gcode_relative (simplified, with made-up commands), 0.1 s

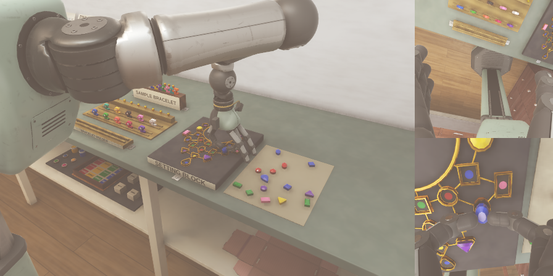R 475 -332 39, -1 -6 -100, -24 -97 6, 10, tips 0 -16 129, 23 88 139, 0 12 130, -23 88 139. L 542 142 495, 0 0 -100, 0 -100 0, 126, tips 0 76 145, 23 -74 147, 0 -74 147, -23 -74 147. Base. Camera -313 -558 589, 80 29 -53, 33 -94 -1

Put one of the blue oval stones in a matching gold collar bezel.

T1 G91 G1 X0.4 Y-0.3 Z-1.1 A0.0 B0.0 C0.0 S0.0
